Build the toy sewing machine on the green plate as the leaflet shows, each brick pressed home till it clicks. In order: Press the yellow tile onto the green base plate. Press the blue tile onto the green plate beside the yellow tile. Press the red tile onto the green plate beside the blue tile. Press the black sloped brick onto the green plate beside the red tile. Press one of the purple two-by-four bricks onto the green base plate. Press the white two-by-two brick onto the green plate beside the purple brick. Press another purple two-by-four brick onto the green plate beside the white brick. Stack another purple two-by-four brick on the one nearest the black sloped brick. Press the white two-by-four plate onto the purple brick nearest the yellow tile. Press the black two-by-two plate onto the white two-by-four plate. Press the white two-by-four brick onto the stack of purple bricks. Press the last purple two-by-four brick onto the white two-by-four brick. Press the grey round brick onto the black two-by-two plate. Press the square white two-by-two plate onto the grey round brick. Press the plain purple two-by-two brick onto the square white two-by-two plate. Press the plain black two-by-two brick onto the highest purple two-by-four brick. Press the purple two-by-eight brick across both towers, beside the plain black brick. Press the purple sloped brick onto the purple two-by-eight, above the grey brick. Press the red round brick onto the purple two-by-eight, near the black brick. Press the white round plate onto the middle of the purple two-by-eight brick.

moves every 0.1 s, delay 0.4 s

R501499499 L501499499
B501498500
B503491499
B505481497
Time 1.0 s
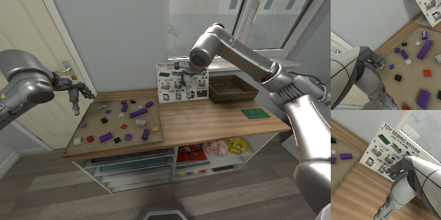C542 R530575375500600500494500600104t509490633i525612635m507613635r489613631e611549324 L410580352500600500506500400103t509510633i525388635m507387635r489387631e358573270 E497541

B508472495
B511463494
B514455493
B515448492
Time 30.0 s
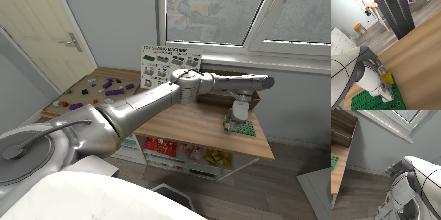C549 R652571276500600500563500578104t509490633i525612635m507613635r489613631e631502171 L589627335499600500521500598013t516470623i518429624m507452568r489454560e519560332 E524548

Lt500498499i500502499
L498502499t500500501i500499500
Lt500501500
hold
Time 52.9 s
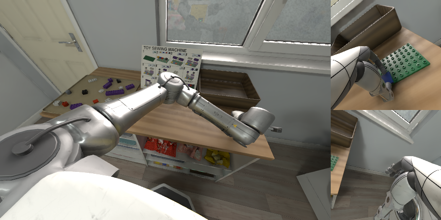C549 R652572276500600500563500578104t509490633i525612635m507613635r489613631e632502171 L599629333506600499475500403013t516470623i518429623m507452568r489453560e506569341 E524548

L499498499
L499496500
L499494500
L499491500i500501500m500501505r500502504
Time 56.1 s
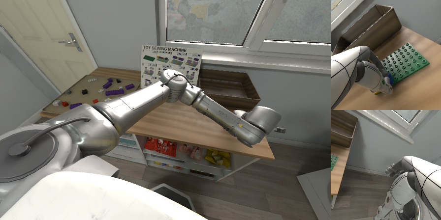C549 R652571276500600500563500578104t509490633i525612635m507613635r489613631e631502171 L598627333500600501475501403000t518459621i520439622m507452569r489454561e508565340 E524548

Lm500499501
hold
hold
L499506499500502500500
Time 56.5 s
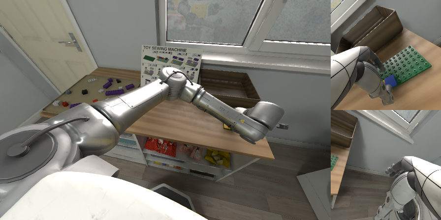C549 R652571276500600500563500578104t509490633i525612635m507613635r489613631e631502171 L598624333499600499475499403022t515476622i517421624m506454579r489457571e508563340 E524548

L499511498501503499500
L498512499
L498509499
L499504500
hold
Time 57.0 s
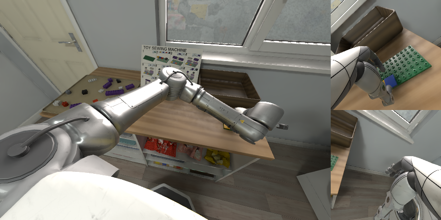C549 R652572276500600500563500578104t509490633i525612635m507613635r489613631e631502171 L598625333499600499474499404024t515477622i517421624m506453580r489457571e508564340 E524548

hold
L499499499t500499500i500502500
Lt501495500i501505500
Li501505500
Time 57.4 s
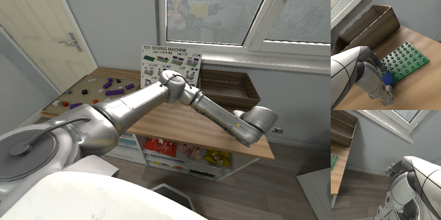C549 R652572276500600500563500578104t509490633i525612635m507613635r489613631e631502171 L598629333500600500472500404024t515477622i517421624m506453580r489457571e507566340 E524548

Lt501496500i501505500
Lt501496500i501505500
Lt500496500i500505500
Lt501496500i500505500
Lt500499500i500501499
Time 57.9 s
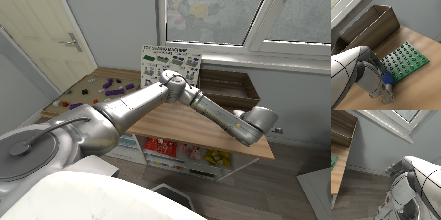C549 R652572276500600500563500578104t509490633i525612635m507613635r489613631e631502171 L598629333500600500472500404018t516473622i518425624m506453580r489457571e507566340 E524548

Lt500497499i500504498m500500499r500500499
Lt500494498i501507497m500500496r500500497
Lt500492498i501508497
Lt500492498m500500497r500500497
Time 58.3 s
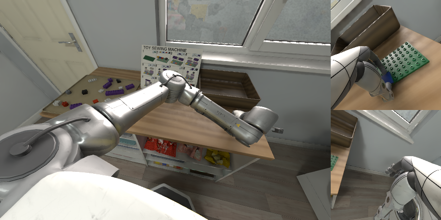C549 R652572276500600500563500578104t509490633i525612635m507613635r489613631e631502171 L598629333500600500472500404013t516470622i518429624m507453580r489457571e507566340 E524548

Lt500492498m500500497r500500497
Lt500492498m500500497r500500497
Lt500492498m500500497r500499497
L498498500t500492498m500500497r500499497
L498496500
